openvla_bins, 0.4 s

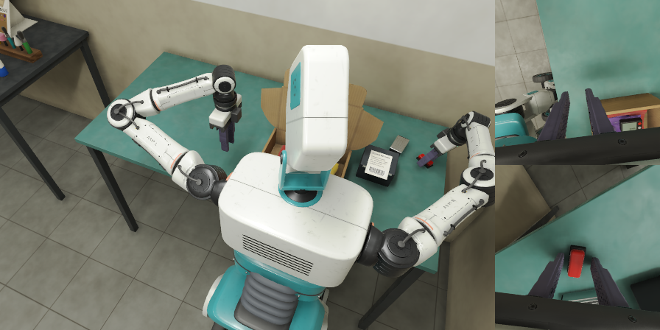R 681 -18 1309, -13 44 89, -87 38 -32, 49. L -65 -71 1142, 0 63 77, 41 -71 58, 30. Base. Camera 1018, 1 -63 -77

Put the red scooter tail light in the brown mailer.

128 128 128 128 128 128 83 128 128 128 128 128 128 59 128 128 128
